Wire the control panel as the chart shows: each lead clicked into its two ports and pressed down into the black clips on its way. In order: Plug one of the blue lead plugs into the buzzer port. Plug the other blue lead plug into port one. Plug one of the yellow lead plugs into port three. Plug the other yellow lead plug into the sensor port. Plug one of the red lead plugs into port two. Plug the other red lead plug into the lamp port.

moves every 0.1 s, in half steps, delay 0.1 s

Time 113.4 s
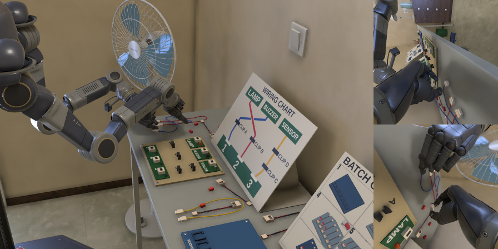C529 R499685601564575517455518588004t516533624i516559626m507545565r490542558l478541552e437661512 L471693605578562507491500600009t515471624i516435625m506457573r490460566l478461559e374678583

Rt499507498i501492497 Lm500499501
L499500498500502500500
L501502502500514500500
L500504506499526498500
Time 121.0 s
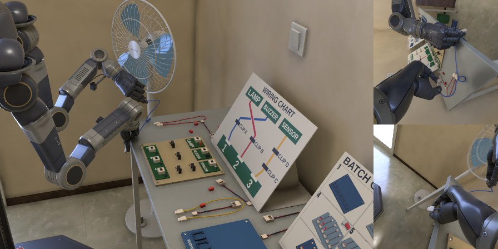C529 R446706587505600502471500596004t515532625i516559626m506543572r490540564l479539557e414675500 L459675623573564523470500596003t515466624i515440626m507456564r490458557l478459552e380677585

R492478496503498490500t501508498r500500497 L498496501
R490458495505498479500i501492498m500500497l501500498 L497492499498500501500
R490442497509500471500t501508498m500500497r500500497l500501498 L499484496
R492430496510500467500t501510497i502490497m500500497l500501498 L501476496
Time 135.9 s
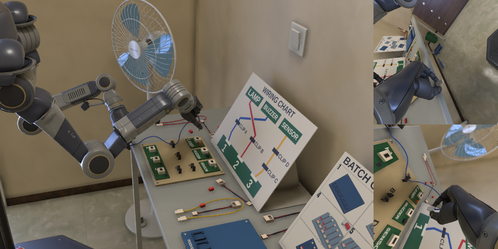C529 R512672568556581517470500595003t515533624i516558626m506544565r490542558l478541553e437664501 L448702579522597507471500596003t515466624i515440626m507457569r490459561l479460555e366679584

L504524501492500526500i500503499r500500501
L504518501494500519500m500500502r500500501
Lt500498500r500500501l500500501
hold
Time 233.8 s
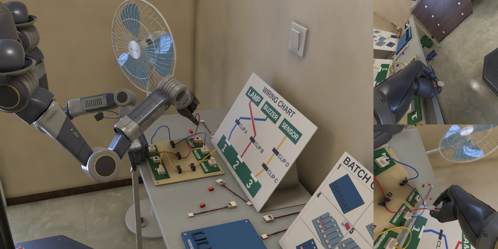C529 R509669570556581517471500596003t515536625i516561626m507545565r490543558l479541552e443660488 L456706555505600502471500596003t515467625i515440626m506457572r490459564l479460557e376678588

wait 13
Rt500508497
hold
hold
hold
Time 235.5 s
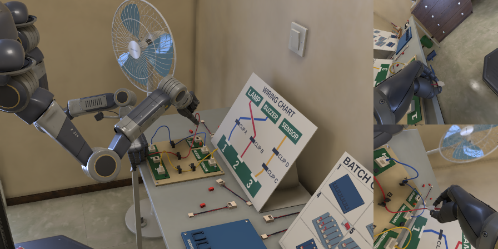C529 R509669570556581517471500596002t515536625i516561626m507545565r490543558l479541552e443660488 L456706555505600502471500596003t515467625i515440626m506457572r490459564l479460557e376678588

hold
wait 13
R498500501499496503500 L495480498501500491500t500494498i501506498
R500502500498492505500 L490460497504500482500t500492498i501509498m500499498r500500499l500500499
R501502497496490508500 L489444498508500474500t500491497i501509497m500500497r500500497l500500498
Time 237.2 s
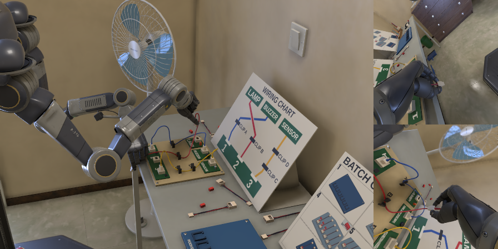C529 R509669570555582518469500595002t515536624i516561626m507545565r490543558l479541552e444659488 L455703555510599503471501596003t515466625i516440626m506457572r490459564l479460557e374678588

R501500497498490507500 L491434499510498469500m500500497
R500502500498492505500 L501434496510500467500t501490497i502509497m500500497r500500497l500499498
R500502500498492505500 L514442493510500467500m500500497r500500497l501499498
R501502497498490505500 L535456490509500471500t501491498m500500497l501499498
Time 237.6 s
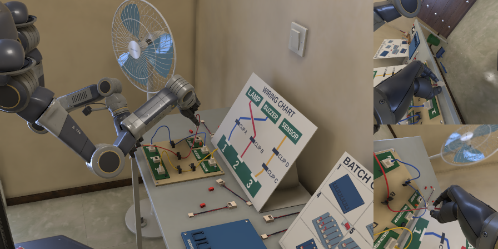C529 R509670570550585520462501593002t515536624i516561626m507545565r490543558l479541552e447656489 L456690554533594509471501596002t515466625i516441626m506456568r490459560l478460555e370679588

R501504497498490507500 L552468486508500476500r499499498l500499498
R502504499498492507500 L560476483507500478500m500499498
R502502499498492505500 L558482484505500479500
L547498488505500483500t502490497i501510497
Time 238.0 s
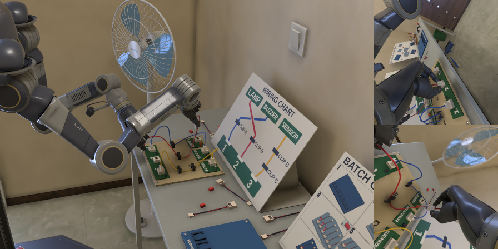C529 R510671569544587522456500590002t515536624i516561626m507545565r490543558l479541552e450654490 L468683551549586515470500596003t515466625i516441626m506456566r490458558l478459553e377677587

L533514492504500488500t502488496i501511496m500500499r500499499l500500499
L518524496t502487496i502513496m500500498r500499498
L506526500t501491498i501509498
L501518502499500498500m500500499r500500499
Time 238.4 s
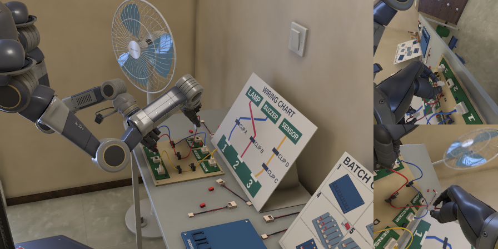C529 R510671569543588522455500589002t515536624i516561626m507545565r490543558l479541552e450653490 L475686550555582517470500596003t515466625i516441626m506455564r490457557l478459552e377677587

Lm500500501r500500501
Li501509497l501500501
hold
hold
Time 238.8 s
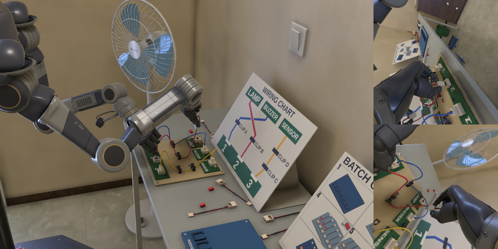C529 R510671569543588522455500589002t515536624i516561626m507545565r490543558l479541552e450653490 L476688550555582517470500596003t515466625i516441626m506455564r490458557l478459552e376678587

L496500501497500491500
L494502502494498483500
L495504504495498485500
L497504503499500490500
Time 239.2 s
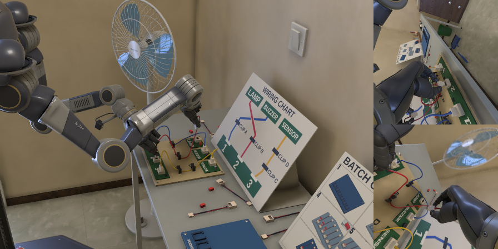C529 R510671569543588522455500589002t515536624i516561626m507545565r490543558l479541552e450653490 L475688550561578515470505595003t515466625i516441626m506455564r490457558l478459553e371678588

L496506501500500494500
L497506499
L497504499
L498504501
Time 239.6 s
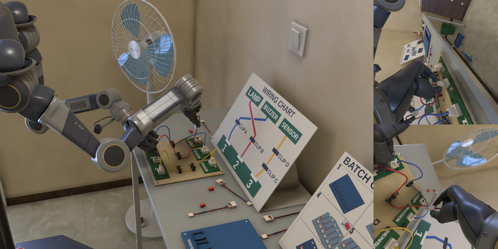C529 R510671569543588522455500589002t515536624i516561626m507545565r490543558l479541552e450653490 L475689551564575515470507595003t515466625i516441626m506455564r490457558l478459553e369679588

L498502501
hold
hold
L498502501498498501500t502488496i502512496l500500499
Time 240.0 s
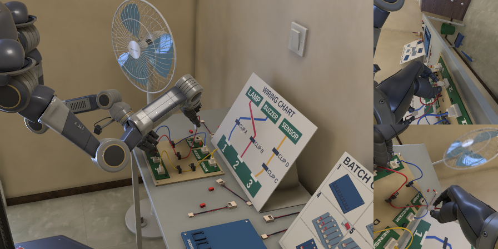C529 R510671569543588522455500589002t515536624i516561626m507545565r490543558l479541552e450653490 L475690551564575515470507595003t515466625i516441626m506455564r490457558l478459553e368679588

L498504501496494499500t501487496i502513496m500500499r500500499
L498506501493490498500t502485495i503514495
Rt501507498i501491497 L496506501490486497500t502484495i502516494
L496506501490486495500t503484495i503517494m500500499r500499499
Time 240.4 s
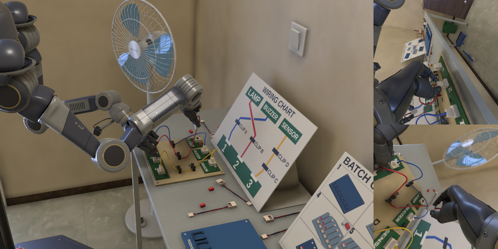C529 R510671569543588522455500589002t515536624i516561626m507545565r490543558l479541552e450653490 L475690551564575515465511593002t514465625i516441626m506455564r490458557l478459552e366679589

L496508501492490496500l500499499
L498506501500502500500i503516494
L500506500508512506500
L500506500513516506500
